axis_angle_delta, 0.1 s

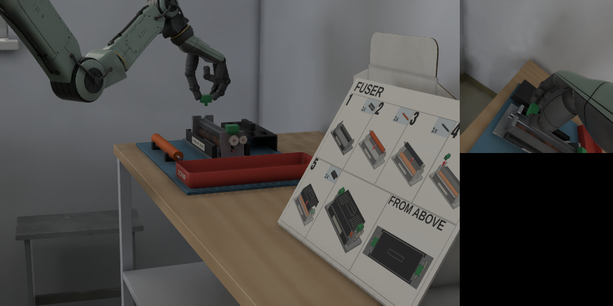R 681 306 147, 0 0 -100, 100 -9 0, 23, tips 20 35 148, 31 78 150, 8 78 150, -13 49 71. Base. Camera -44 -1432 411, 41 89 -22, 91 -42 1

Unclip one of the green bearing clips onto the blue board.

position: 1.0 -4.5 0.1; rotation: -0.09 0.99 0.12 0.2; gripper: 0.9; thumb: 0.4 3.4 -1.3; index: -0.3 -1.8 -0.6; middle: -0.1 -1.9 -0.8; ring: 0.0 0.1 -0.3
base: 0.0 0.0 0.0
